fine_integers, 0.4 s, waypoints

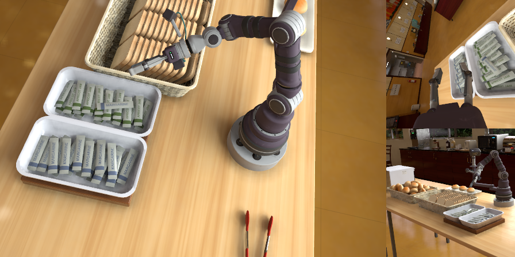R 359 15 953, 82 43 -39, 8 -74 -67, 40. Camera 228 545 1643, -3 -51 -86, -97 -18 14
35897,1519,95290,-21436,3480,-11526,3994

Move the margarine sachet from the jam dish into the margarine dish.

39320,-102,84565,-25328,952,-12171,3994
